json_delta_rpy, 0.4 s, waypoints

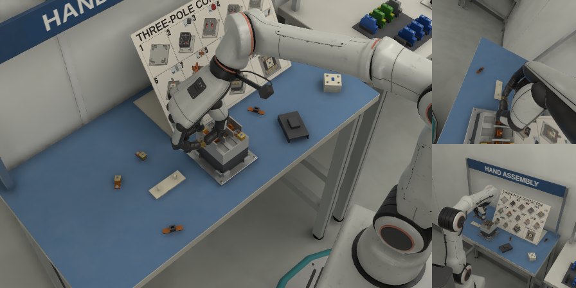R 531 39 122, -6 -5 -100, 62 78 -7, 0, tips 24 50 154, 26 80 156, 10 64 89, -14 60 79, -31 59 72. Base. Camera 148 713 1115, 28 -55 -79, -89 -45 0

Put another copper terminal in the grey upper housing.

{"arm": {"position": {"x": -42.0, "y": -32.8, "z": -10.4}, "rotation": {"roll": 0.5, "pitch": 3.7, "yaw": 14.3}, "thumb": {"thumb_x": 1.1, "thumb_y": 7.8, "thumb_z": -3.1}, "index": {"index_x": 1.1, "index_y": -7.7, "index_z": -3.7}, "middle": {"middle_x": 0.0, "middle_y": -0.5, "middle_z": 0.2}, "ring": {"ring_x": -0.5, "ring_y": -0.4, "ring_z": 0.5}, "little": {"little_x": 0.7, "little_y": -0.3, "little_z": 0.4}}, "base": {"forward": 0.0, "left": 0.1, "turn_left": 0.0}}
